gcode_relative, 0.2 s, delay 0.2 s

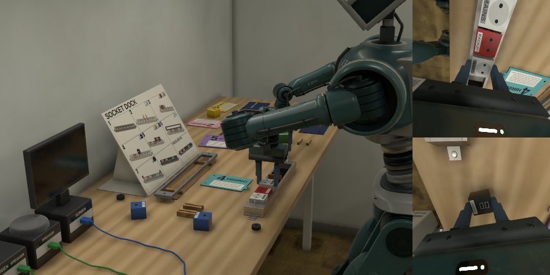R 400 -381 39, -1 0 -100, 98 21 -1, 43. L 353 -23 55, 0 0 -100, 100 0 0, 43. Base. Camera -93 1558 757, 36 -88 -32, -93 -37 -2

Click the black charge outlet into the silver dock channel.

T1 G91 G1 X0.0 Y0.0 Z0.0 A0.0 B0.0 C0.0 S33.2
T2 G91 G1 X0.0 Y0.0 Z-5.4 A0.0 B0.0 C0.0 S33.2
